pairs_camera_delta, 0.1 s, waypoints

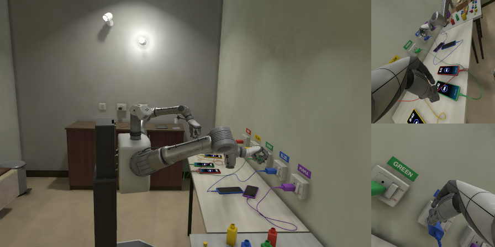R 477 225 1510, 68 71 19, 73 -68 -8, 0, tips 18 41 122, 19 62 124, 7 47 80, -11 43 71. L 71 114 1944, 2 99 13, -72 -8 69, 0, tips 18 -40 122, 19 -62 124, 7 -47 80, -11 -44 72. Base. Camera 690, 4 -98 -19

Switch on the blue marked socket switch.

R: position x=+4 y=+11 z=-47 rotation rx=-0.2 ry=-0.5 rz=+0.3 thumb thumb_x=+0 thumb_y=+0 thumb_z=+0 index index_x=+0 index_y=+0 index_z=+0 middle middle_x=+0 middle_y=+0 middle_z=+1 ring ring_x=+0 ring_y=+0 ring_z=+0 | L: position x=+0 y=+0 z=+0 grip=+1 thumb thumb_x=+1 thumb_y=+0 thumb_z=+0 index index_x=+0 index_y=+1 index_z=+0 middle middle_x=+0 middle_y=+0 middle_z=+0 ring ring_x=+0 ring_y=+0 ring_z=+0 | base forward=+0 left=-1 turn_left=+0.0
